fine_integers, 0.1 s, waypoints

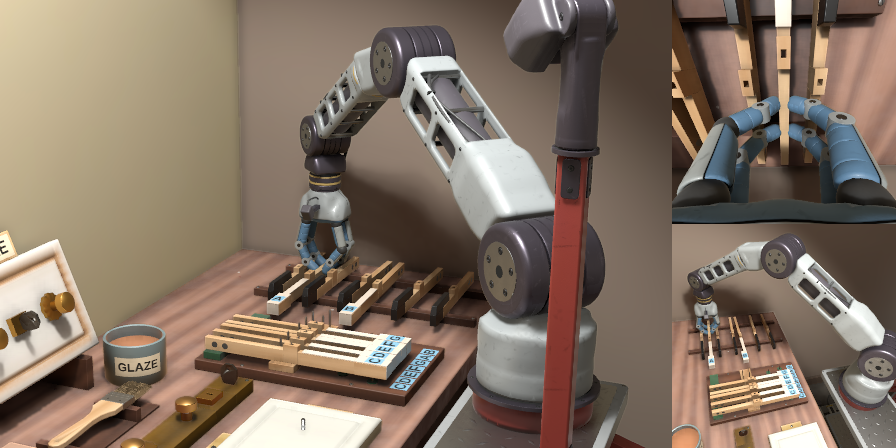R 807 -481 38, 0 0 -100, 100 1 0, 5, tips 19 -10 146, 18 11 146, -18 11 146, -18 -11 146. Camera 11 1376 708, 37 -89 -28, -92 -39 1
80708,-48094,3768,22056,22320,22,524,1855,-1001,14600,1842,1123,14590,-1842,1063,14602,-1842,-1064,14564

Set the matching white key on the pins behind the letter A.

80669,-47729,6888,22010,22421,16,0,1854,733,13743,1842,-1415,13264,-1842,-1418,13319,-1842,1304,13281
